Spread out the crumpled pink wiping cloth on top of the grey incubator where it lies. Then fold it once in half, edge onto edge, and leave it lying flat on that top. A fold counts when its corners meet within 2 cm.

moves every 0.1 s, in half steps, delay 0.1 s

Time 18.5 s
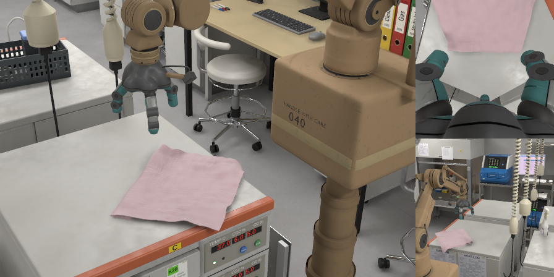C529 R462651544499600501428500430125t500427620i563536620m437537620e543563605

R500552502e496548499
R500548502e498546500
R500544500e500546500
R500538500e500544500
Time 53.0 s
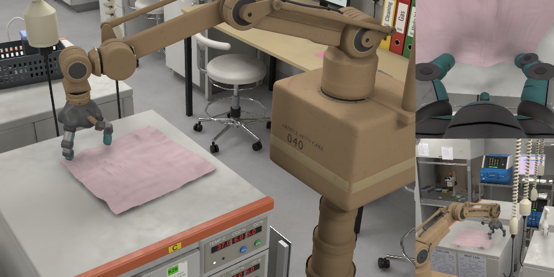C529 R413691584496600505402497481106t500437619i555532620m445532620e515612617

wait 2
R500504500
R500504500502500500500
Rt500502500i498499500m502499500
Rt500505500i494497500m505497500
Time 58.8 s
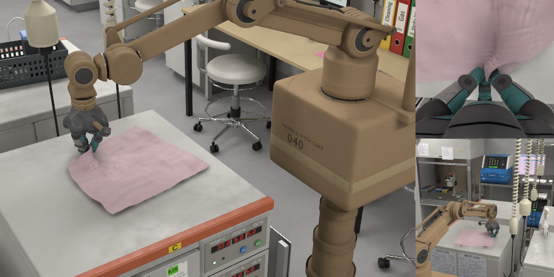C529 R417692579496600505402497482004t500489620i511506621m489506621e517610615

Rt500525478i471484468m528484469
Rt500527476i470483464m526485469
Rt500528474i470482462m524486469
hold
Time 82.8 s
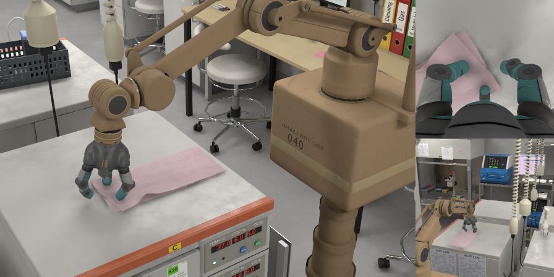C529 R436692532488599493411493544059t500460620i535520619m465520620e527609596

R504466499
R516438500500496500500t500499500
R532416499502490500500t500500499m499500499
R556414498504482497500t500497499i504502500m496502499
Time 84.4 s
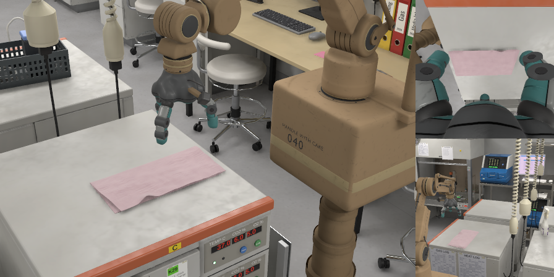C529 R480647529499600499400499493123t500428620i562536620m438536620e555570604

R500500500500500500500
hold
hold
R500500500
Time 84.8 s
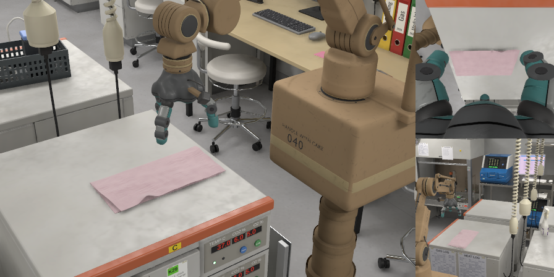C529 R479647529499600499400499493124t500427620i562536620m437536620e555570604

hold
hold
hold
hold
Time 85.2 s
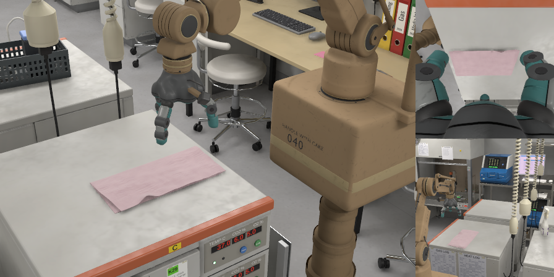C529 R479647529499600499400499493124t500427620i562536620m437536620e555571604

done
